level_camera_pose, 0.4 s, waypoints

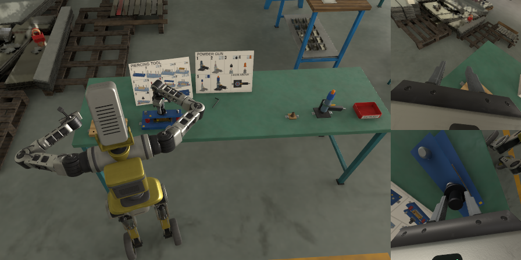R -234 1380 1243, 0 100 0, -30 0 -96, 40. L -765 1272 1090, -54 53 65, 77 0 64, 48. Base. Camera 1518, -1 79 61, 100 1 0
R441845561500600500470500404040 L309818522446553565577500564048 B500500500

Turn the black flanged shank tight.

R442845561500600500519500402040 L309818523
